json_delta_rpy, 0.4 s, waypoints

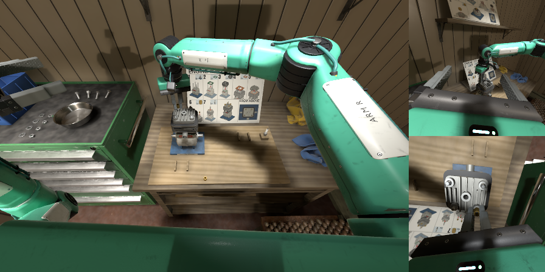R 618 135 244, 0 0 -100, -32 95 0, 12. L 415 352 481, 79 -61 -7, -61 -78 -10, 110. Base. Head 2 50. Camera 131 6 641, 64 3 -77, 4 -100 0

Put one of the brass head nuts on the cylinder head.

{"right": {"position": {"x": 0.6, "y": -1.2, "z": -1.6}, "rotation": {"roll": -0.1, "pitch": 0.0, "yaw": -54.8}, "grip": 0.00}, "left": {"position": {"x": 0.4, "y": 0.2, "z": -0.1}}, "base": {"forward": 0.4, "left": -0.1, "turn_left": 0.0}}
